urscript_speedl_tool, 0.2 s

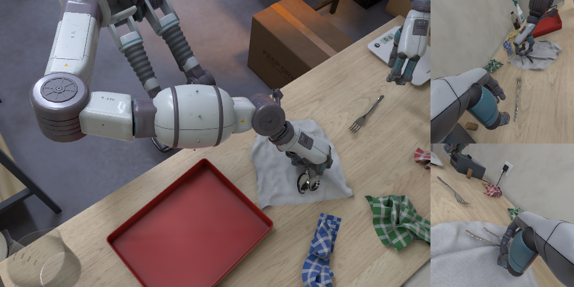R 255 926 460, 13 99 -5, 91 -14 -39, 0, tips 24 49 133, 28 67 135, 9 55 84. L 504 814 712, 1 100 -1, 16 1 99, 34, tips 21 -31 153, 29 -85 155, 6 -85 155. Base. Camera 1790, 0 87 50, 100 0 0

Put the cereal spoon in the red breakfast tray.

speedl(in_tool([-0.001, 0.008, -0.047, 0.00, 0.00, 0.00]), a=5) # right
rq_move(255) # right
set_thumb([0.000, 0.000, 0.000]) # right
set_index([0.000, 0.000, 0.000]) # right
set_middle([0.000, 0.000, 0.005]) # right
speedl(in_tool([0.000, 0.000, 0.000, 0.00, 0.00, 0.00]), a=5) # left
rq_move(183) # left
set_thumb([0.000, 0.000, 0.000]) # left
set_index([0.000, 0.000, 0.000]) # left
set_middle([0.000, 0.000, 0.000]) # left
set_base([0.000, 0.000, 0.00])
